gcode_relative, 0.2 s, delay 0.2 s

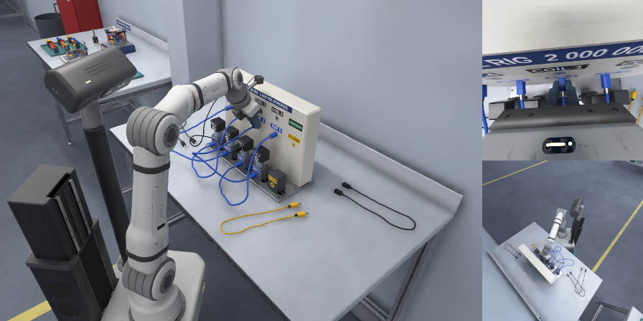R 298 530 176, 36 35 -87, 70 -71 0, 13. Base. Camera 374 -575 811, -9 81 -58, 99 12 0

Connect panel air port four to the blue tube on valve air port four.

G91 G1 X-2.4 Y-2.5 Z4.5 A-0.1 B0.3 C0.0 S28.6
